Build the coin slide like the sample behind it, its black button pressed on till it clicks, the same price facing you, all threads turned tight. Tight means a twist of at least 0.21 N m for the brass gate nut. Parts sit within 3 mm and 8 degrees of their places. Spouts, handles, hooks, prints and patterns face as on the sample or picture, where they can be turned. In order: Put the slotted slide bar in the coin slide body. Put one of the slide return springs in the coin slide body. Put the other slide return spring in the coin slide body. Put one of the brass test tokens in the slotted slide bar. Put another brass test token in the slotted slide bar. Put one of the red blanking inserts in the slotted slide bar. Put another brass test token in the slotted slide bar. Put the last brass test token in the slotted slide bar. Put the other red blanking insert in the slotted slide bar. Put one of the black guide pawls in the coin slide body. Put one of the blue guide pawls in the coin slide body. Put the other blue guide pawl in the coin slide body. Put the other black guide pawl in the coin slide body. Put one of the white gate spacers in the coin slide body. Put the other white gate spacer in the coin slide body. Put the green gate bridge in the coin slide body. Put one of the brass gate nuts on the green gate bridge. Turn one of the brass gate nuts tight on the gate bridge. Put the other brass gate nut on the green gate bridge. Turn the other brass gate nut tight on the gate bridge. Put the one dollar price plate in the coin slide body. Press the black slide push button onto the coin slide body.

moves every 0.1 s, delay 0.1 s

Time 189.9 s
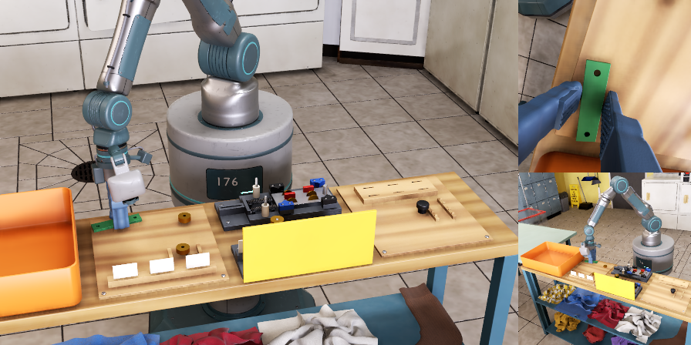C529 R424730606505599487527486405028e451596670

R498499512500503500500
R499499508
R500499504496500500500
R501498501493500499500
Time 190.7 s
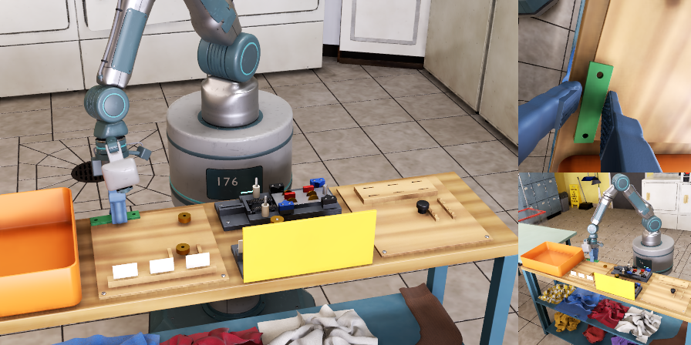C529 R423730610507596474522473406029e450593675

hold
R501499501
hold
hold
R501498501500500500491
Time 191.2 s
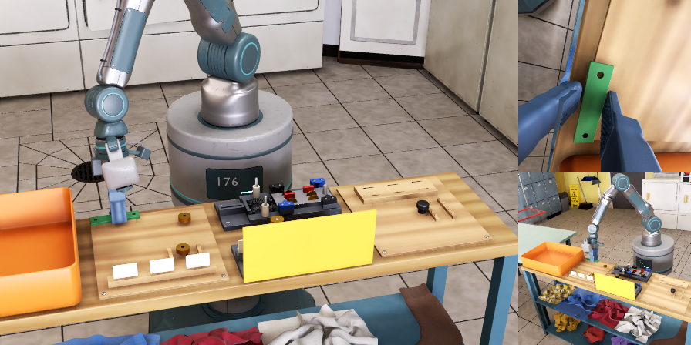C529 R423730610507596474522473406029e450593676

hold
hold
hold
hold
R501499501500500500494
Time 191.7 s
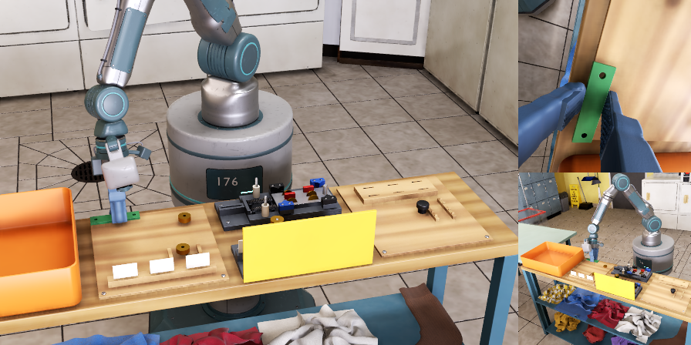C529 R423730610507596474522473406025e450593676

hold
hold
R501489501
R504476501500499500500
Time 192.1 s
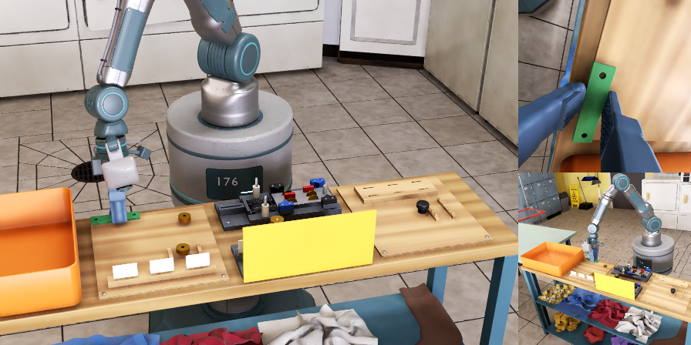C529 R423729610507596474522473406024e450593676

R513462502499494500500
R525455503499487500500
R540462505500477500500
R553476506500468500500
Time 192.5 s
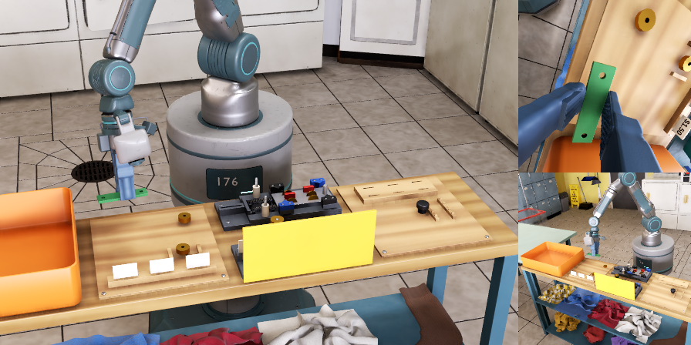C529 R430713611510596474535472411024e457586684

R558489507500462499500
R559495508500459499500
R559498509500457499500
R560499509500457498500
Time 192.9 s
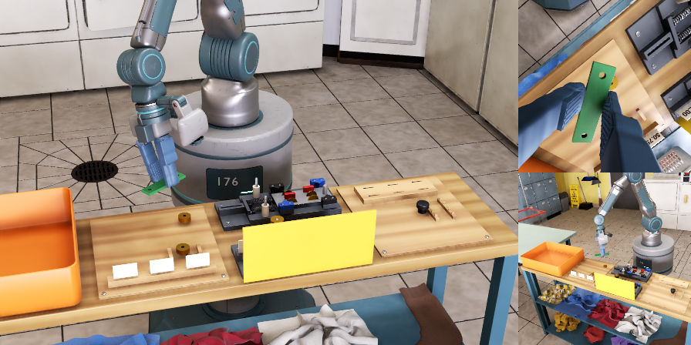C529 R454709615522596483578472444024e465583689

R559499509501458498500
R559500509501459499500
R560500509500464499500
R559500509500471499500
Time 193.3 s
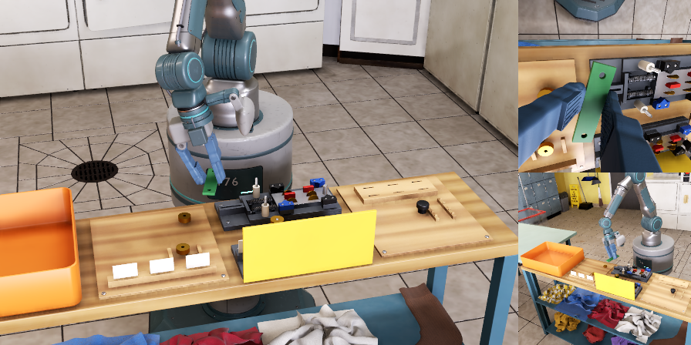C529 R479709619528596500596472499024e473583687

R552502508500481499500
R542504506500491499500
R528506504500497498500
R515507502
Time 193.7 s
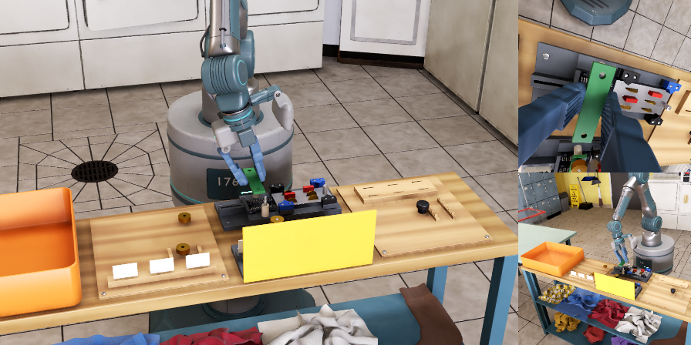C529 R499711623527596507593472522024e480583686

R506505501
R502501501500500500500
hold
hold
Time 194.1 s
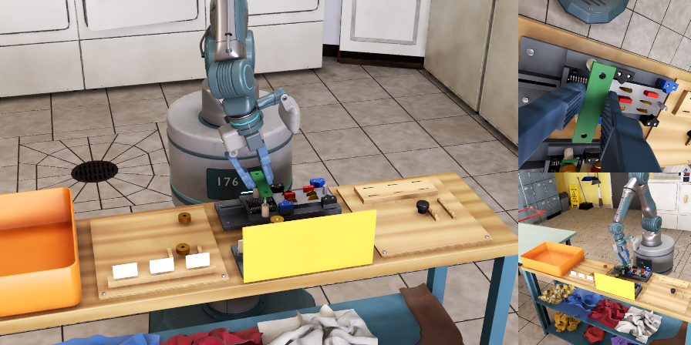C529 R502713623528596508593471522024e482583684

hold
hold
hold
R499499501
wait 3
R500500500
R500502500
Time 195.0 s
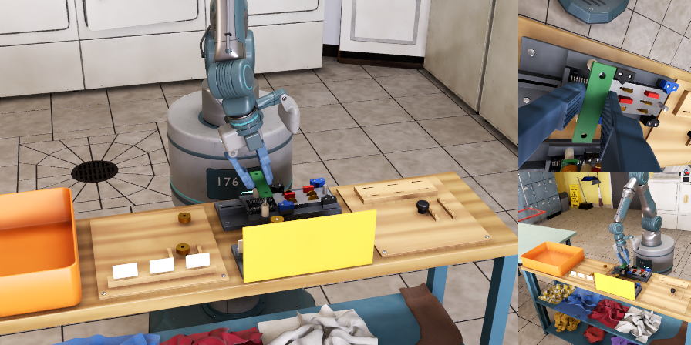C529 R502713623528596508593471522024e482583684

R500503501
R500503501
R500503501
R500504501
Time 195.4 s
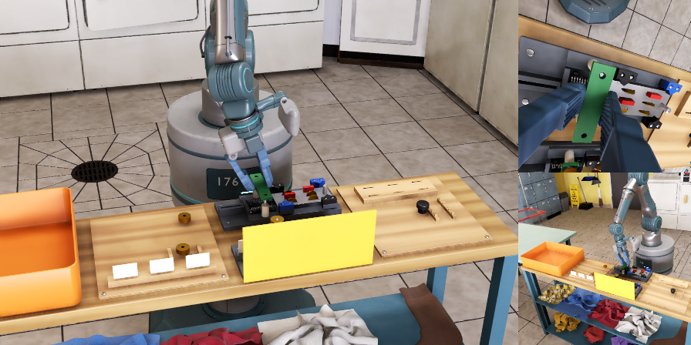C529 R502715623528596508593471522024e482584682

R500504501
R500503501
R500503501
R500504501
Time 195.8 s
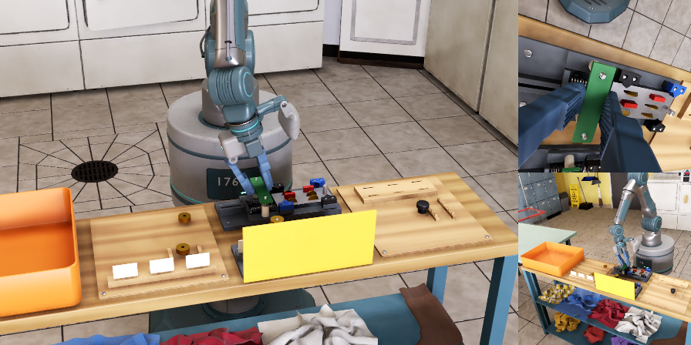C529 R502717623528596508593471522024e482585681

R500504501
R500503501
R500502501
hold
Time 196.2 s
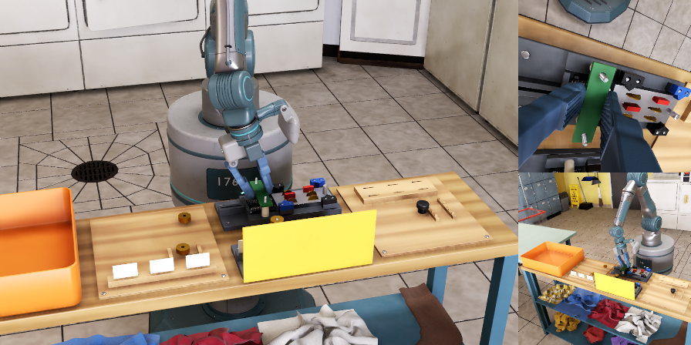C529 R502719623528596508593471522024e482585680

hold
R500499501500500500510
R500499501500500500504
hold
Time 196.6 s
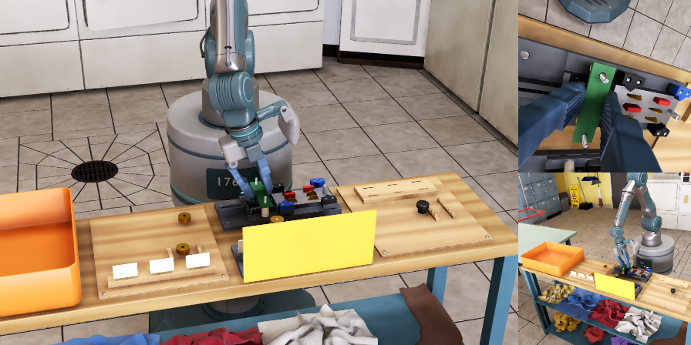C529 R502720623528596508593471522027e482586679

hold
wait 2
R500498501500500500506
R500495501
R498488500
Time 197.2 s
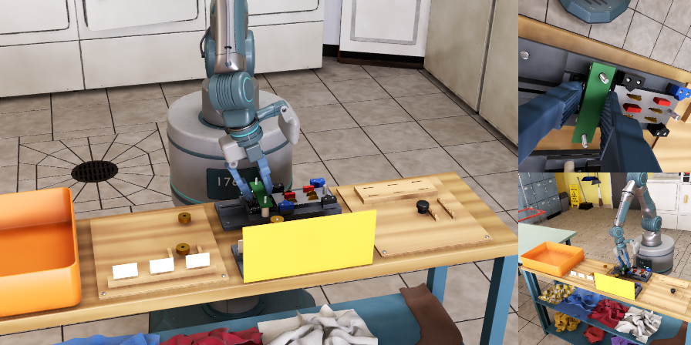C529 R502719623528596508593471522030e482586679

R492482499499498500500
R476483497499487502500
R461488495499475504500
R456493493498464505500
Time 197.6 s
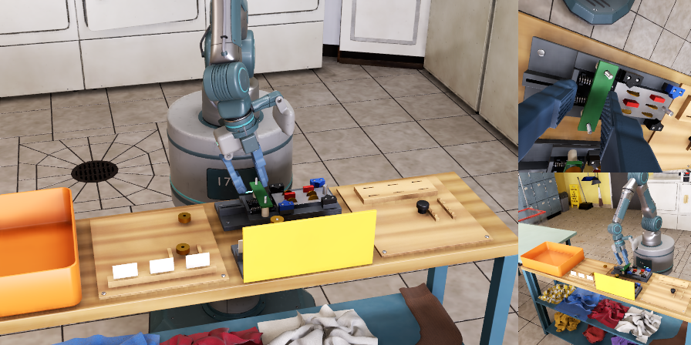C529 R497714622527596509591472530034e480584683

R457497494496455506500
R459499494494451506500
R460500494494451506500
R461502494493453505500
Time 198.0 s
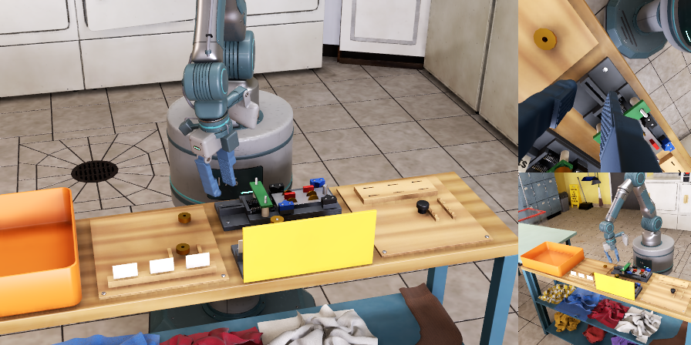C529 R479712618513598515558481579034e477586679

R462505493493457503500
R464509494495467502500
R469513495497478502500
R481514497498489501500
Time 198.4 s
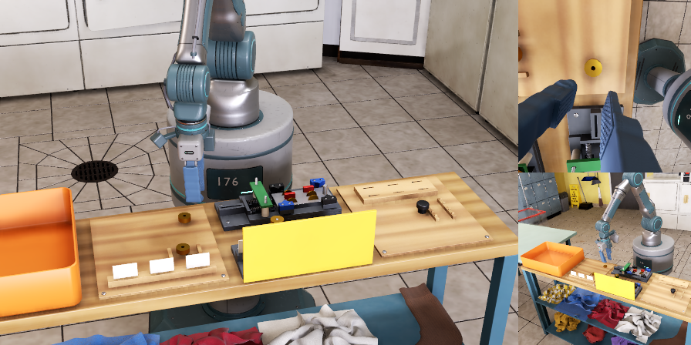C529 R462714615502600509501491600034e473587678

R492512499499496501500
hold
R501501501
hold
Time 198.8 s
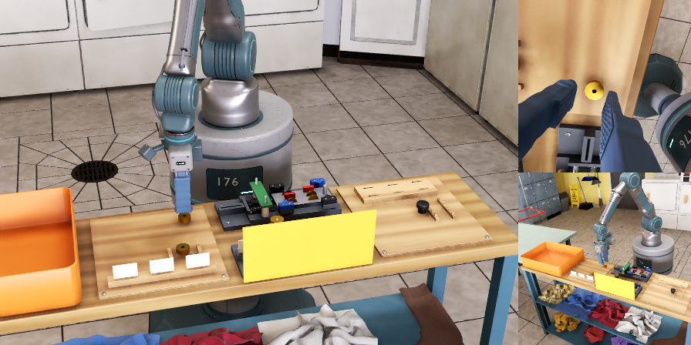C529 R457719613500600508491492599034e470589674

hold
hold
R500507502500501500500
R500516503
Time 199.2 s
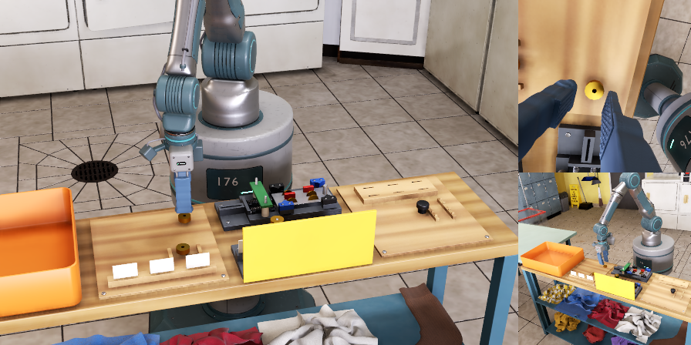C529 R457720613500600508491492599034e471589674

R501519502
R501515502
R501511501
R500508501
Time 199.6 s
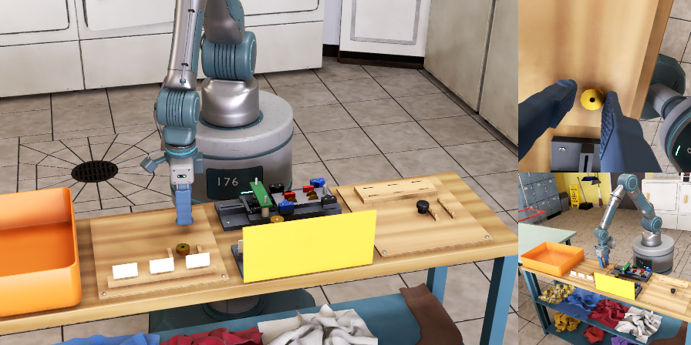C529 R457728614500600508492492599034e470591670

R500504500
hold
hold
hold
hold
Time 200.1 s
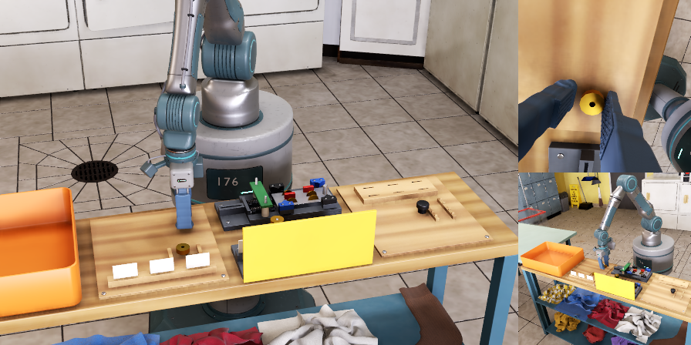C529 R457729614500600508492492599034e469593668

R501499501500500500466
hold
hold
hold
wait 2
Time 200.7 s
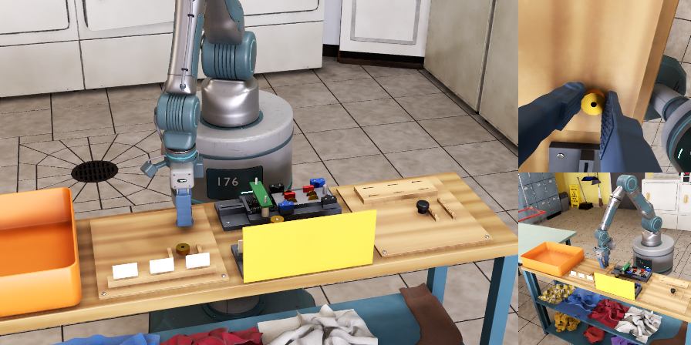C529 R457730614500600508492492599025e469593668

hold
hold
R501489501
R502478501499498500500
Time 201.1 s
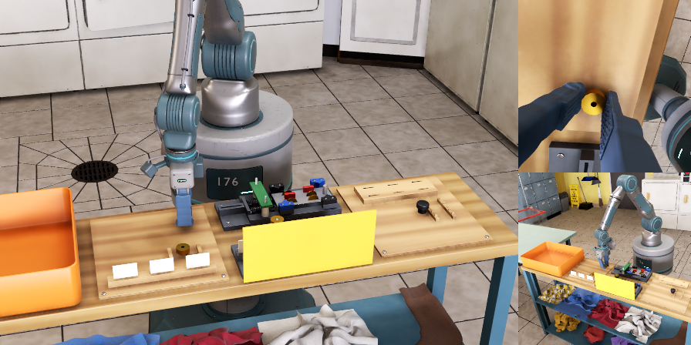C529 R457728614500600508492492599025e470592669

R508465504499488500500
R515458507500477500500
R524462510500466500500
R531473514501458500500
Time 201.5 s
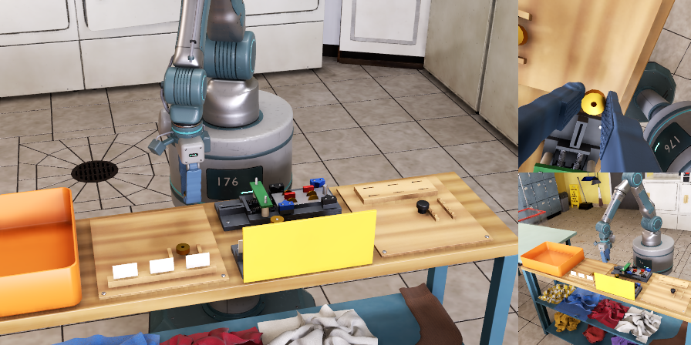C529 R461714616498600507468493595025e473586678

R536484516501454500500
R539492517500455500500
R540497518500457500500
R540500518500461499500
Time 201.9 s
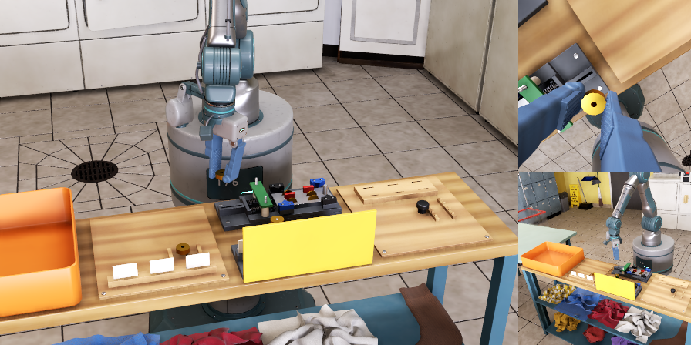C529 R477709623494600505416492554025e480581689

R537503516500472499500
R531505514500484499500
R521506510500493499500
R511506506
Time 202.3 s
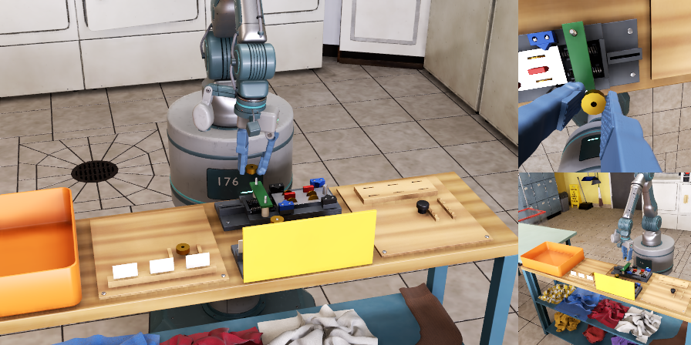C529 R491711630492600502402492519025e485580695

R504504503
hold
hold
hold
hold
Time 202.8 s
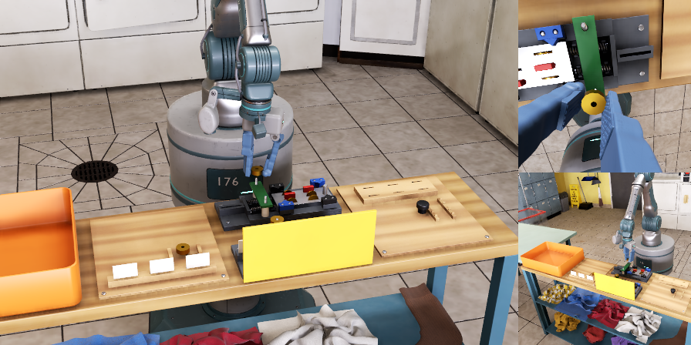C529 R493712631493600502402493519025e486580694

R500501500
R500502500
R500503501
R499504501
R500505501
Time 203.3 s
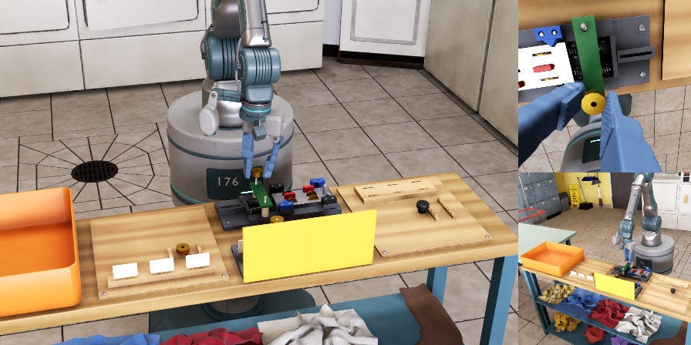C529 R493713631493600502402493519025e486580693

R500504501
R500504501
R500504501
R500504501
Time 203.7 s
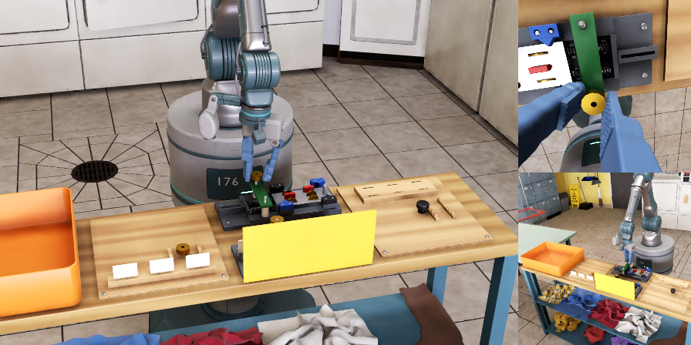C529 R493716631493600502402493519025e486581692

R500503501
hold
hold
R502499503500523500500
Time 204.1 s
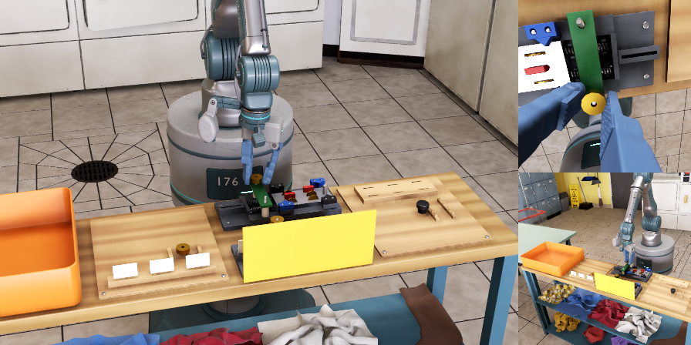C529 R493717631493600502402493519025e487581690

R503499505500547500500
R504499506500556500500
R505499505500556500500
R506499504500556500500
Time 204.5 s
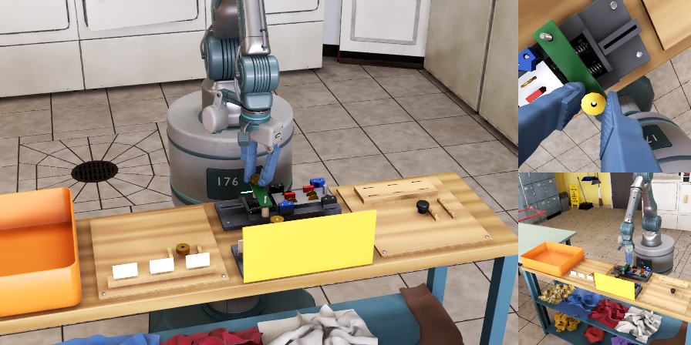C529 R494717633495600505426493567025e486581690

R506499502500556499500
R506499501500556499500
R506499500500556500500
R506499499500556500500
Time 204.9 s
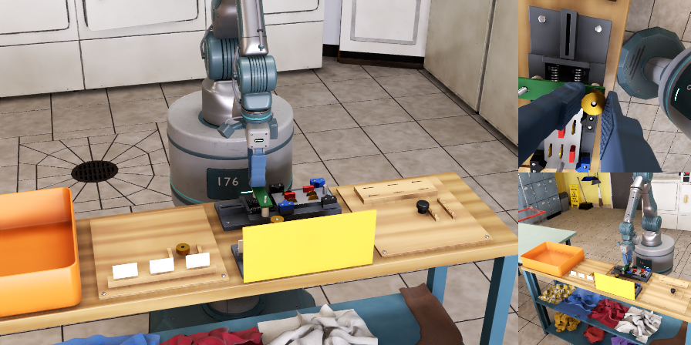C529 R496717634500600507502493600025e486581690

R505499498500556499500
R504499497500556499500
R503499496500556500500
R502499495500556499500
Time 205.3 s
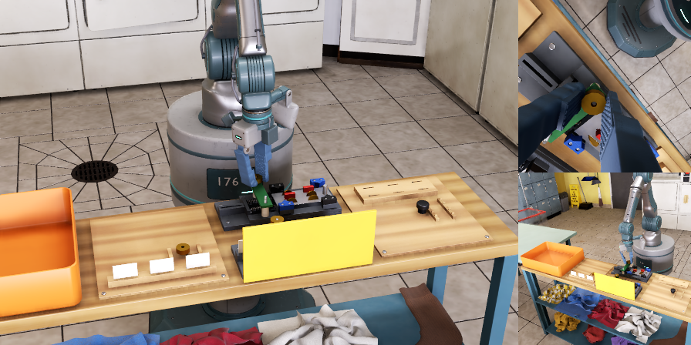C529 R499717632505600505576493565025e486581690

R501499495500556499500
R500499495500556500500
R499499495500556500500
R497499496499556500500
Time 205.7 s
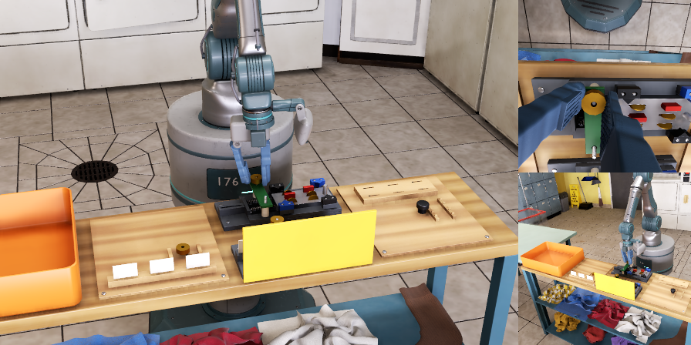C529 R499717630506600500599494486025e486581691

R496499497499556500500
R496499498500556500500
R495499499500556500500
R495499500499556500500
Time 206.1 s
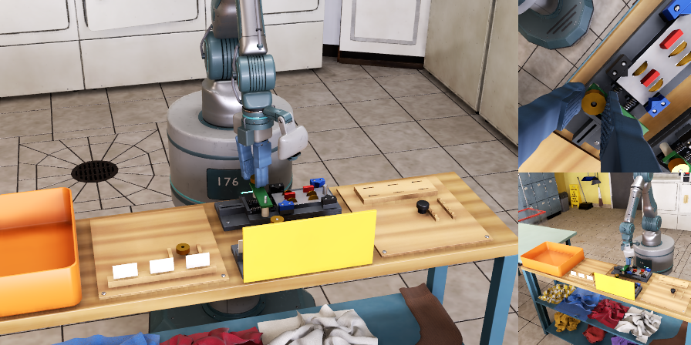C529 R498718627503600495555494417025e486581691

R494499501499556500500
R495499502500556500500
R495499504500556500500
R496499505500556500500
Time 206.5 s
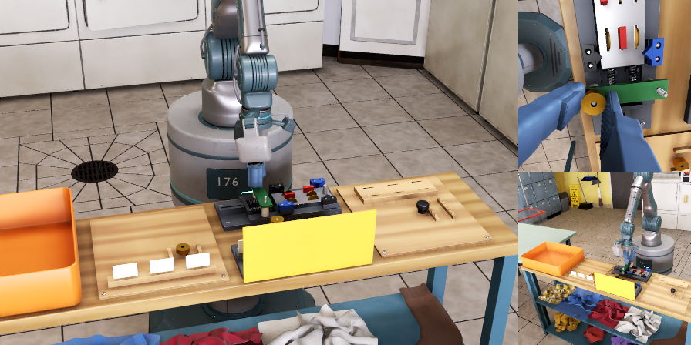C529 R495718627497600495464494407025e486581691

R497499505500552500500
R499499504500532500500
R500499502500511500500
hold
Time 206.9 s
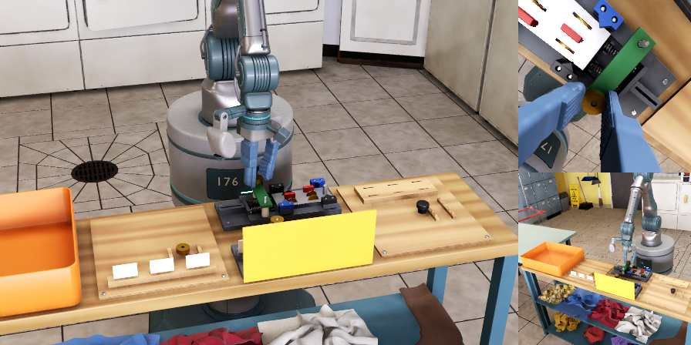C529 R493718629494600497418494444025e486581691

hold
R500498500500500500513
R499498499500496500500
R500498496500476500500
R502498494500455500500
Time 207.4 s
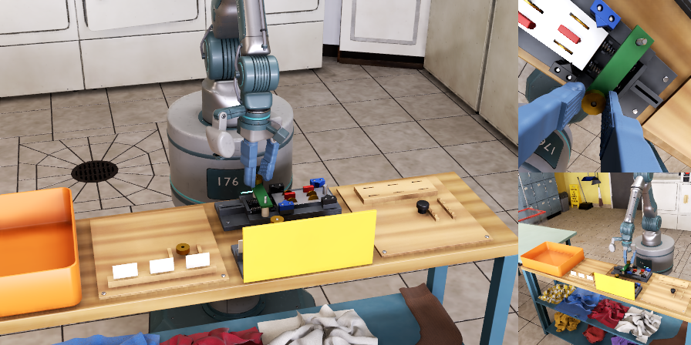C529 R493717628495600497418494442029e486581691

R505499495499446500500
R508499497499444500500
R509499499500444500500
R509499501500444500500
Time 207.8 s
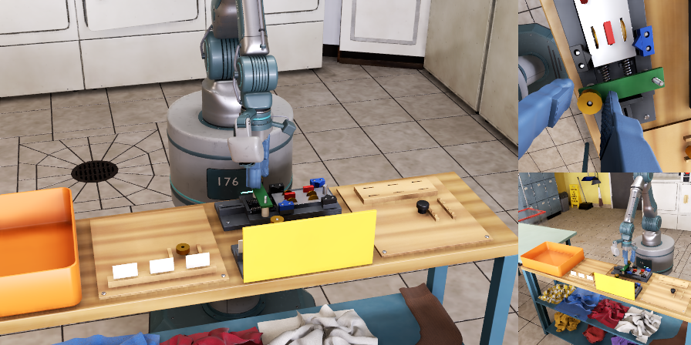C529 R495717626498600494479494402038e486581691

R508499503500444500500
R507498505500444500500
R507499506500444499500
R506499507500444499500
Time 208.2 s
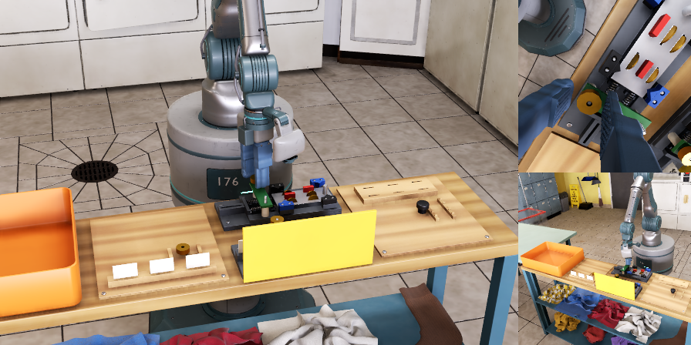C529 R499717627503600495559494420038e486581691

R504499509500444500500
R502499510500444500500
R500499510501444500500
R498499509501444500500
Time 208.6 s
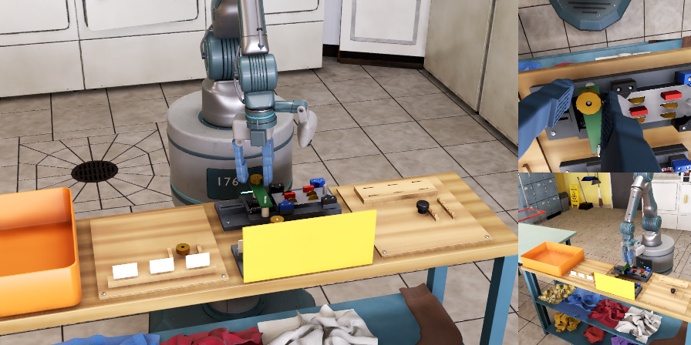C529 R501717630507600499599493491038e486581691

R497499509500444500500
R496499508500444500500
R494499507500444500500
R493499506500444500500
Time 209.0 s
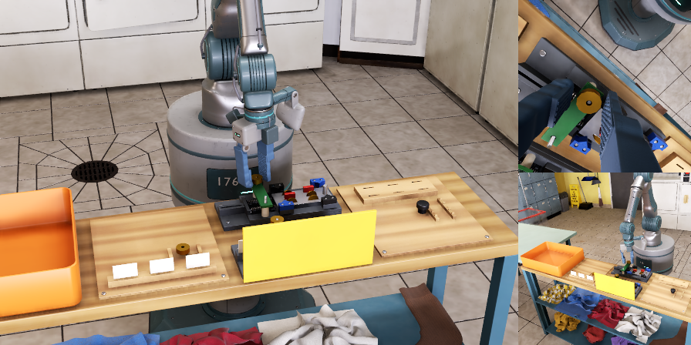C529 R500717634505600505573493568038e486581691

R491499505500444500500
R491499503500444500500
R491499500500444501500
R491499498500444501500
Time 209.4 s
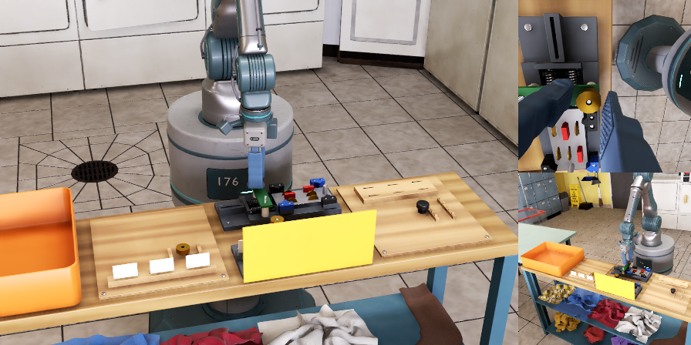C529 R496717635501600507497493600038e486581691

R492499497500444500500
R493499495500444500500
R496499494499445500500
R499499493499448500500
